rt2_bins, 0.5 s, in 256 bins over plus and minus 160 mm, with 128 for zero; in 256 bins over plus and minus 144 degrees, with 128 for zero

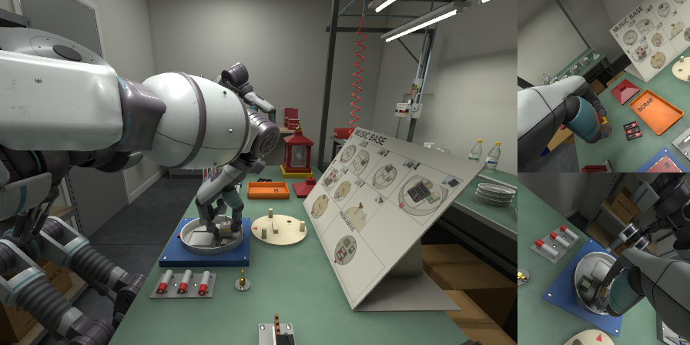R 621 -81 30, 15 14 -98, -97 -18 -17, 13, tips 22 35 153, 23 82 155, 9 56 79. L 644 363 198, 1 0 -100, -100 0 -1, 9, tips 21 -37 153, 24 -79 155, 8 -54 93. Camera 792 -577 346, -16 94 -31, 98 17 1

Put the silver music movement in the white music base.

0 128 127 127 126 129 128 255 128 128 128 128 128 128 128 128 128 128 128 128 128 128 128 236 128 128 128 128 128 128 128 128 128
